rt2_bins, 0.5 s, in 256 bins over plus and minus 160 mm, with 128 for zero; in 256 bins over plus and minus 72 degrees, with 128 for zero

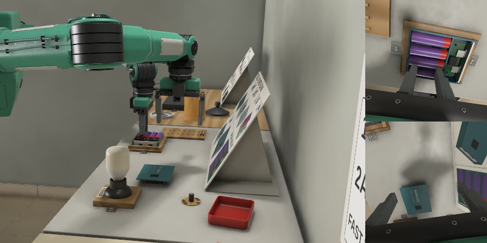R 594 -274 152, 0 0 -100, 92 -39 0, 110. L 540 -11 52, 0 1 -100, -39 -92 -1, 32. Camera 265 -1423 460, 27 93 -25, 96 -28 2

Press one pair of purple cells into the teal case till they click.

0 128 128 128 128 128 128 0 128 129 118 128 128 128 181
